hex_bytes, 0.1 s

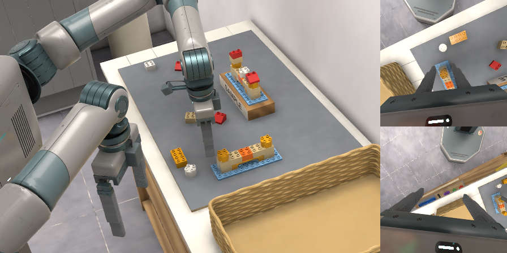R -235 892 914, 0 100 0, 27 0 96, 128. L -87 1086 1315, 0 100 0, -10 0 100, 50. Base. Camera 1931, -8 61 79, 99 13 0

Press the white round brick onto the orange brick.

8008008008008008000008857FE8477F47FC8F59B8800800800
